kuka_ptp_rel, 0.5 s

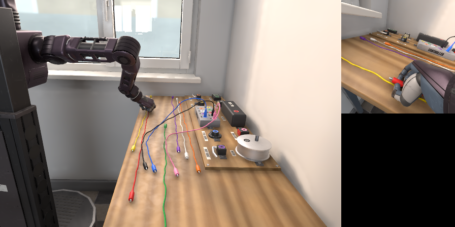R joints 57 102 -105 123 9 -55 156, 313 -486 1, 43 7 -90, 16 -99 0, 0, tips 14 31 89, 16 49 90, 6 36 57, -8 34 51, -17 33 46. Torso joints 614. Base. Camera -790 -745 420, 93 11 -36, 14 -99 3

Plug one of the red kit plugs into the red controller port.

PTP_REL {A1 -0.73, A2 5.88, A3 10.68, A4 -0.94, A5 14.56, A6 -1.13, A7 -25.28}
SET_thumb({thumb_x 0.7, thumb_y 0.9, thumb_z -1.1})
SET_middle({middle_x 0.0, middle_y 0.0, middle_z -1.6})
SET_ring({ring_x -0.4, ring_y 0.4, ring_z -1.5})
SET_little({little_x -0.4, little_y 1.1, little_z -2.8})
SET_torso({t1 -1.2})
